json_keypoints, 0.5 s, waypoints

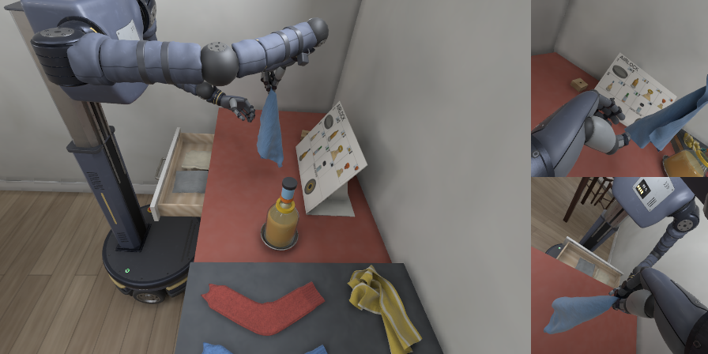R 545 16 1157, 3 17 -99, -98 18 0, 0, tips 13 45 125, 22 53 126, 4 52 127, -13 47 122, -28 49 109. L 461 135 974, 49 -82 -30, -86 -51 0, 23, tips 15 -28 124, 21 -65 125, 4 -66 126, -13 -66 121, -28 -69 109. Base. Camera 492 -847 1572, 5 73 -69, 100 1 8
{"right": {"points": [541.2, -3.9, 1274.8, 554.4, 14.7, 1156.6, 534.7, 18.2, 1156.6], "thumb": [12.9, 45.0, 125.0], "index": [21.9, 52.6, 125.9], "middle": [4.0, 52.4, 126.8], "ring": [-12.7, 47.2, 121.5], "little": [-27.9, 48.8, 109.5]}, "left": {"points": [402.7, 234.0, 1009.3, 442.8, 124.5, 973.7, 479.8, 146.4, 973.8], "thumb": [15.3, -27.6, 124.5], "index": [20.8, -65.4, 124.9], "middle": [3.8, -65.9, 125.6], "ring": [-12.7, -66.2, 121.3], "little": [-27.7, -68.6, 109.3]}, "base": [0.0, 0.0, 0.000]}

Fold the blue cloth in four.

{"right": {"points": [541.2, -3.9, 1274.9, 554.4, 14.6, 1156.7, 534.7, 18.1, 1156.7], "thumb": [17.0, 62.8, 118.9], "index": [20.8, 43.6, 122.5], "middle": [4.6, 44.6, 123.3], "ring": [-12.7, 47.7, 121.5], "little": [-27.8, 48.8, 109.5]}, "left": {"points": [418.9, 218.5, 1007.2, 457.8, 108.7, 973.9, 486.4, 124.5, 971.4], "thumb": [15.4, -36.5, 122.7], "index": [20.7, -61.8, 124.7], "middle": [3.8, -62.0, 124.3], "ring": [-12.7, -63.2, 121.3], "little": [-27.7, -65.6, 109.3]}, "base": [0.2, 0.0, 0.000]}
